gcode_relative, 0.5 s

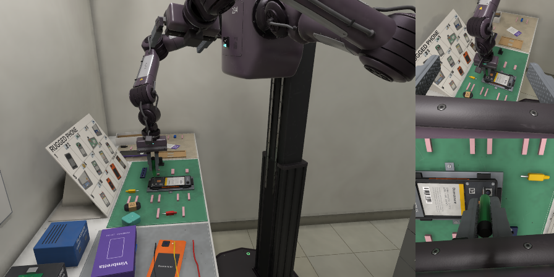R 406 -108 102, 0 0 -100, 99 -12 0, 14. L 353 174 557, 15 -88 -45, -99 -11 -13, 110. Base. Camera 504 862 562, -30 -89 -34, -95 32 0

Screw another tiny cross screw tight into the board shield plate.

T1 G91 G1 X-2.7 Y0.4 Z0.5 A0.0 B0.0 C0.0 S0.0
